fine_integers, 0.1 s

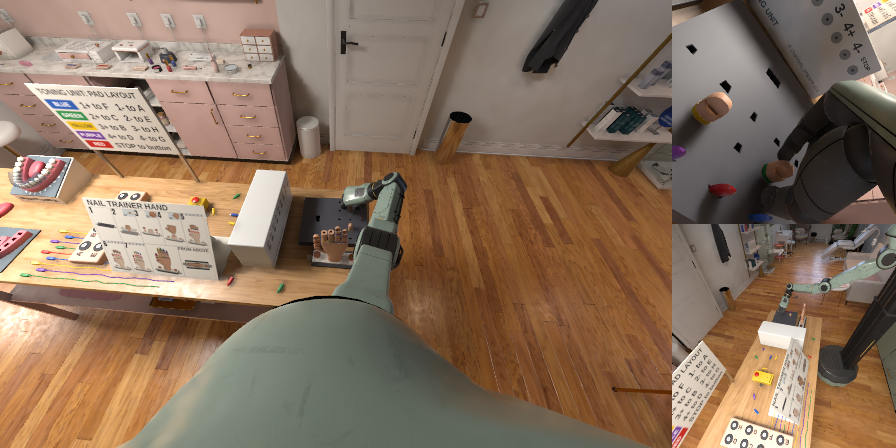R 752 -143 902, 35 1 -94, 18 98 8, 17, tips 19 31 149, 20 82 150, 8 52 89, -14 49 80. Base. Head -6 55. Camera 102 -8 1722, 57 -6 -82, -10 -99 0
75175,-14324,90237,2658,27751,619,1737,1943,3059,14871,2041,8183,15049,802,5230,8939,-1359,4851,7996,0,0,0,-1037,9599

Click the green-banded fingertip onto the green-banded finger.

75177,-14322,90249,2647,27756,576,988,1943,3659,14871,2041,7483,15049,804,5217,8932,-1358,4851,8005,16,-1,-4,-1057,9595
